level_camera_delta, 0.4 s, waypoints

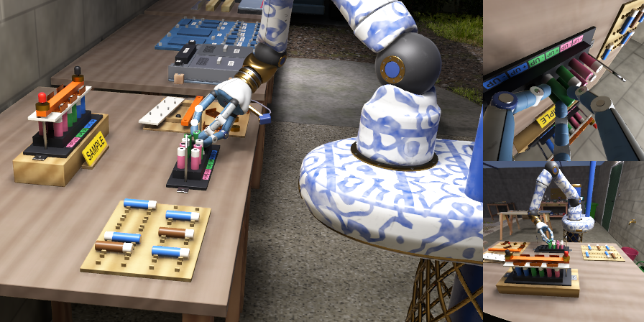R -62 485 1298, -59 61 -54, -40 -79 -46, 22, tips 0 -28 147, 14 6 151, -12 3 150. Base. Camera 557, 2 39 92, 100 -5 0

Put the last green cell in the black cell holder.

R502501501504500496485t500500500i485497494m514499495 B500500500
